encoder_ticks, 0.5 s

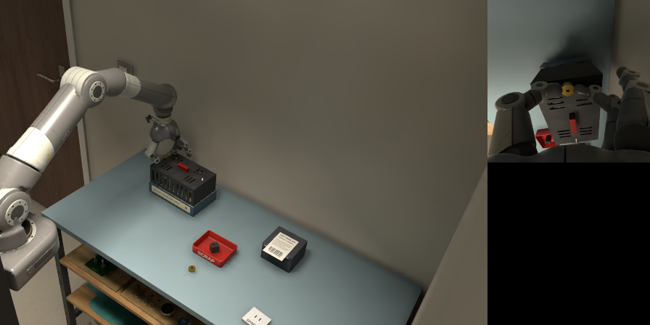R joints 5 55 -4 68 -14 65 -2, 760 -92 139, 5 -2 -100, 90 -42 5, 17, tips 0 -23 157, 30 94 177, 0 18 159, -30 95 176. Torso joints 873. Base. Camera -629 -861 1272, 77 25 -58, 37 -93 9
2102,2670,1998,2816,1888,2783,2030,17,0,-23,157,30,94,177,0,18,159,-30,95,176,873,0,0,2048

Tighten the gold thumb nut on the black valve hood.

2092,2667,1984,2821,1896,2779,2079,3,0,-20,156,30,94,177,0,13,157,-30,95,176,873,0,0,2048
